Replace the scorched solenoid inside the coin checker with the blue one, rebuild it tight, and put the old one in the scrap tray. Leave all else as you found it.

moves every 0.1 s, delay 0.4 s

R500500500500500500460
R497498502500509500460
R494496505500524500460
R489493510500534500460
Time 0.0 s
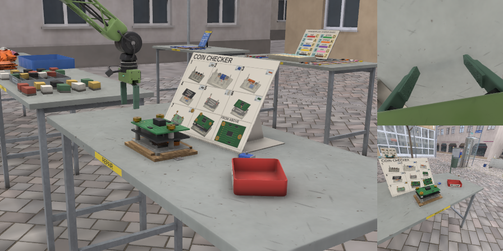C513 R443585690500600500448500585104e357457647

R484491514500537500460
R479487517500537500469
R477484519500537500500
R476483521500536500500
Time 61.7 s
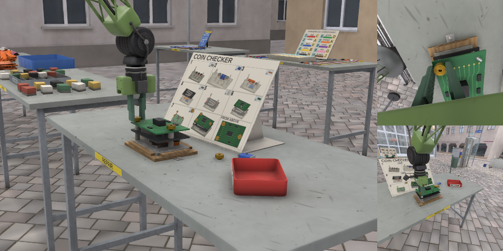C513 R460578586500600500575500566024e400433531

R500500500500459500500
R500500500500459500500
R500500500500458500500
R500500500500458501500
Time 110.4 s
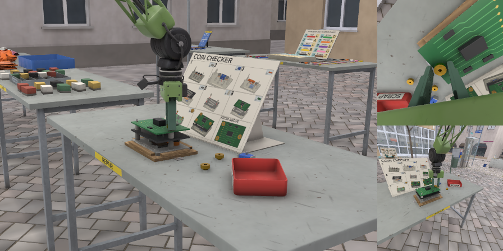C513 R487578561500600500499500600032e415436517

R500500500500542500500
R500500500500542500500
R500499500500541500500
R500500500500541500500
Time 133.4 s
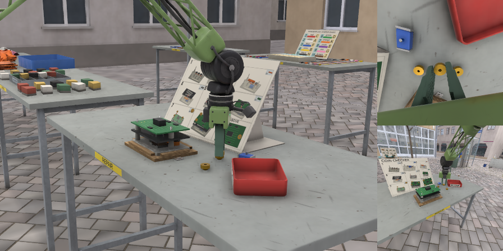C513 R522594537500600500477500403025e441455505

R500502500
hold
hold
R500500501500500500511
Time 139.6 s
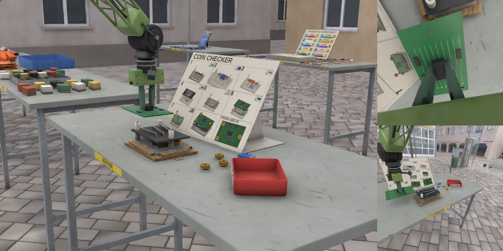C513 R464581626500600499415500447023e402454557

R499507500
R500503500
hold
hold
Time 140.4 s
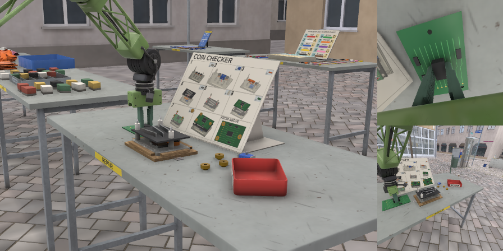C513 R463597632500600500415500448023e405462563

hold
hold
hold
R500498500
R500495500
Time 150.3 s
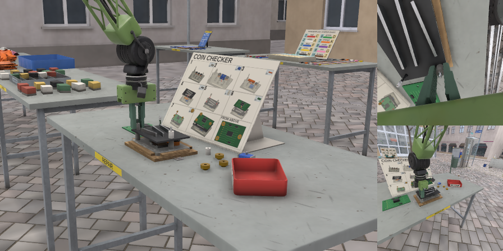C513 R460585586500600500415500448015e403436533

R500490500
R500487500
R500483500
R500479500
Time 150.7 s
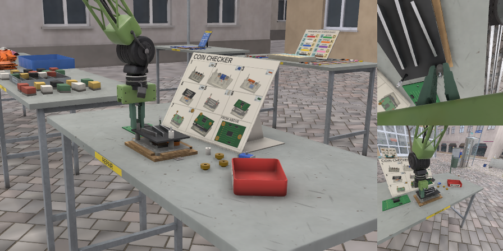C513 R460584586500600500415500448015e402436533

R503477492
R508479479
R513488465
R516497456
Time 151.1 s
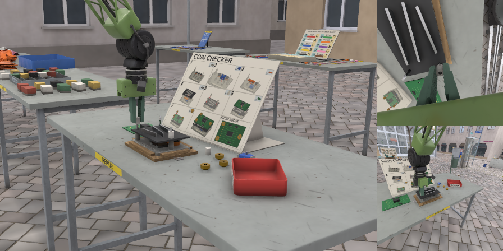C513 R461578586500600500415500448015e400432531

R518505452
R519512451
R518517453
R517521455
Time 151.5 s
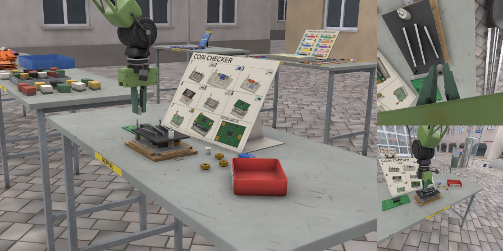C513 R464571575500600500415500448015e400428521

R516527458
R514534462
R511537471
R507536482
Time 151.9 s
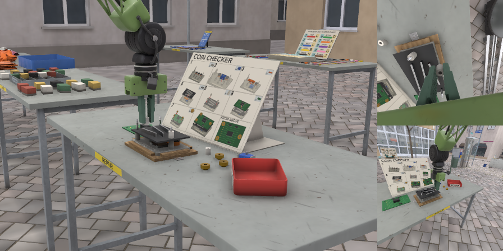C513 R472577555500600500415500448015e407428512

R503529492
R501518497
R500508500
R500503501
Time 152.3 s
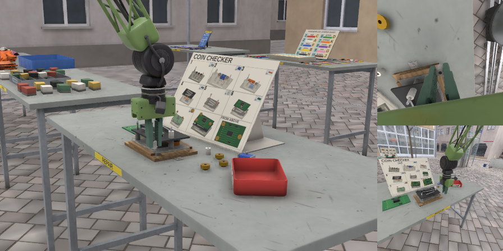C513 R477591540500600500415500448015e418435509

R500502500
hold
hold
hold
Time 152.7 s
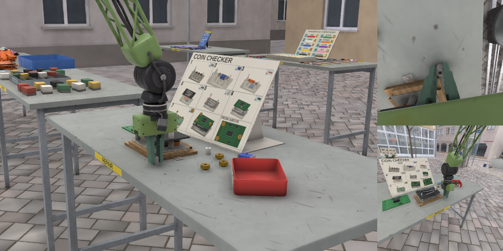C513 R477598539500600500415500448015e421438510

R500500501500500500513
hold
R500500500
hold
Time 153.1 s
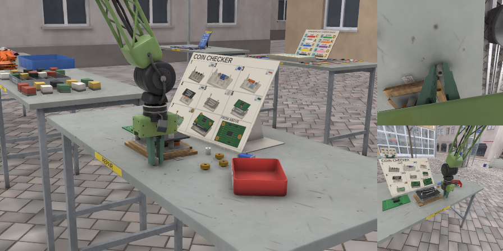C513 R477598539500600500415500448015e421438510

R500498500
R500494500
R500489500
R500484500
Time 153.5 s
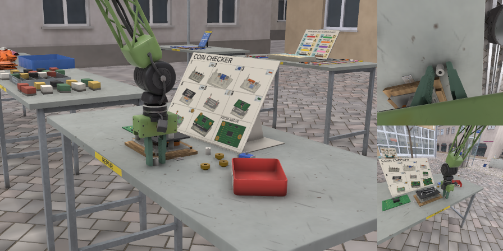C513 R477598539500600500415500448028e421438510

R501478503
R503472508
R507469516
R511468525
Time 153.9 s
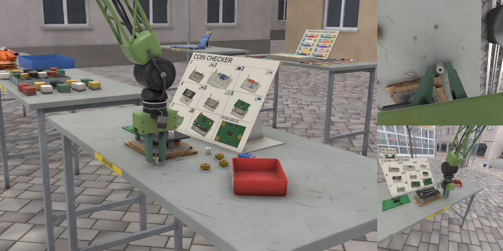C513 R477594539500600500415500448028e419435509

R514472531
R515476535
R514485533
R512496528
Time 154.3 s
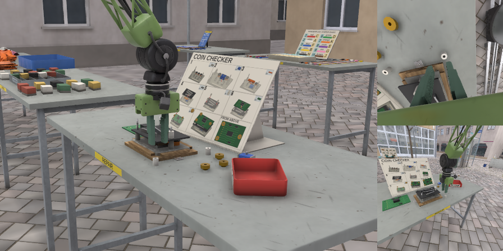C513 R480581545500600500415500448028e413431509

R508509519
R504519509
R501522502
R500519500
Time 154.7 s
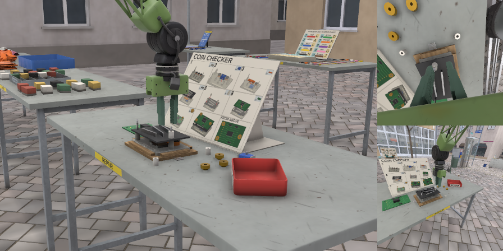C513 R486574559500600500415500448028e413434514

R500513499
R500508500
R500505500
hold
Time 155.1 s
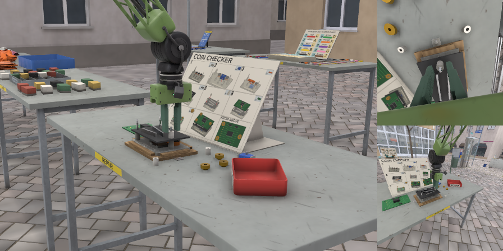C513 R487582561500600500415500448028e417438518

hold
hold
R500500500500500500480
hold
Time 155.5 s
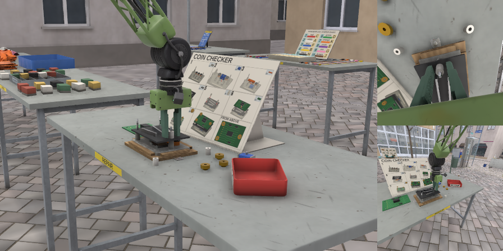C513 R487585561500600500415500448028e418439518

hold
hold
hold
hold
R500499500
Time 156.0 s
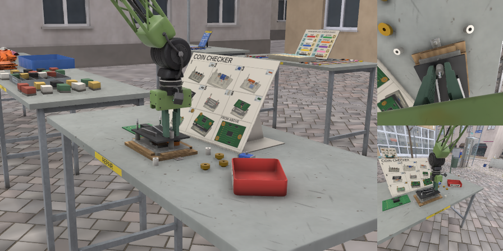C513 R487585561500600500415500448015e418439518

R500495500
R500490500
R500486500
R500483500
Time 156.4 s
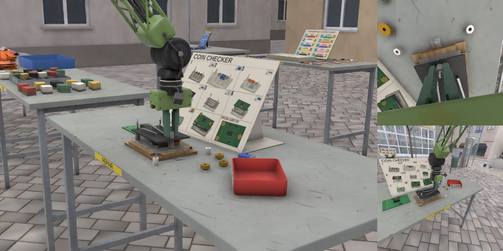C513 R487585561500600500415500448015e418439518

R500478500
R500482492
R500494478
R500509466
